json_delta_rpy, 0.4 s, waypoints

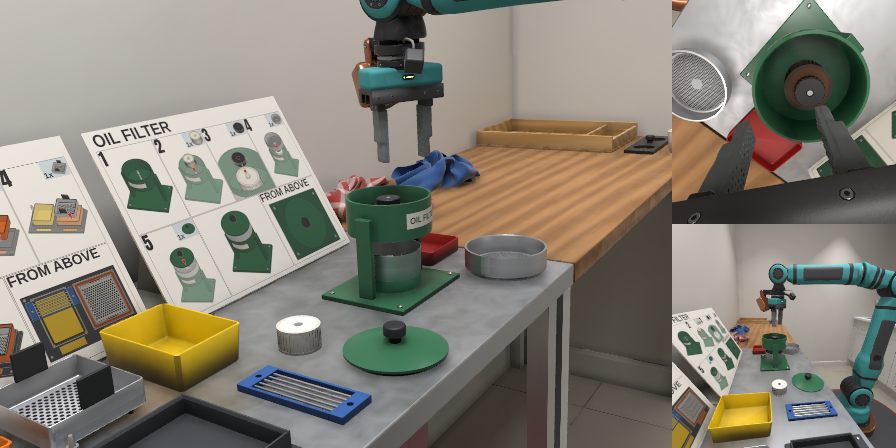R 527 -72 205, 0 -1 -100, 54 84 -1, 54. Camera -23 837 401, 58 -77 -27, -81 -58 -6

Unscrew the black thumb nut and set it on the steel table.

{"arm": {"position": {"x": 13.1, "y": 26.4, "z": -18.0}, "rotation": {"roll": 0.4, "pitch": -0.2, "yaw": -3.0}}}
